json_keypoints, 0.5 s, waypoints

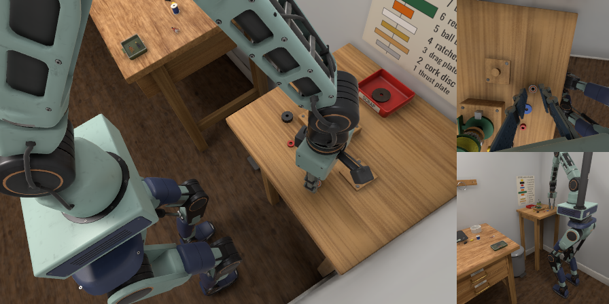R 434 -186 855, -1 0 -100, -93 -37 1, 32. Base. Camera 246 -355 1479, 8 48 -87, 85 -49 -19
{"arm": {"points": [434.7, -186.2, 974.5, 458.2, -176.7, 854.4, 409.9, -196.0, 854.7]}, "base": [0.0, 0.0, 0.000]}

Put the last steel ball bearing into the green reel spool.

{"arm": {"points": [434.9, -187.3, 963.2, 458.5, -177.9, 843.1, 410.2, -197.2, 843.3]}, "base": [-0.1, -0.1, 0.000]}
